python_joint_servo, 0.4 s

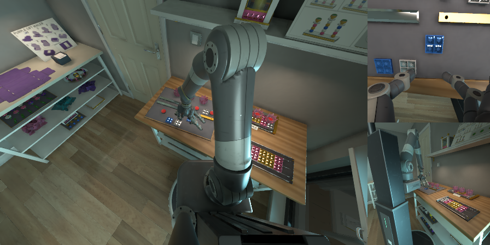R joints -14 28 5 121 -13 35 126, 488 146 82, 0 0 -100, -39 -92 -1, 58, tips 0 -41 176, 30 125 157, 0 40 178, -30 125 157. Torso joints 770. Camera 9 157 825, 53 0 -85, 1 -100 0
arm.servo_j([-0.247, 0.494, 0.090, 2.118, -0.235, 0.610, 2.207])
arm.gripper.move(0.058)
arm.move_thumb(0.000, -0.041, 0.176)
arm.move_index(0.030, 0.125, 0.157)
arm.move_middle(0.000, 0.040, 0.178)
arm.move_ring(-0.030, 0.125, 0.157)
torso.move(0.770)

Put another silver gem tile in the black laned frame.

arm.servo_j([-0.365, 0.575, 0.074, 2.001, -0.253, 0.660, 2.286])
arm.move_index(0.030, 0.124, 0.157)
arm.move_middle(0.000, 0.039, 0.178)
arm.move_ring(-0.030, 0.124, 0.157)
